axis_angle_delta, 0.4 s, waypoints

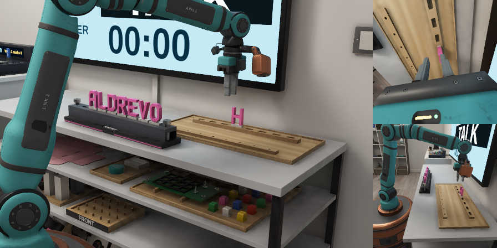R 766 99 143, 0 0 -100, 88 48 0, 28. Base. Camera 14 -1197 416, 40 88 -25, 91 -41 3

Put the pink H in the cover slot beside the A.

position: 2.5 -1.5 -3.3; rotation: -0.56 -0.80 -0.22 0.3
base: 0.0 0.0 0.0
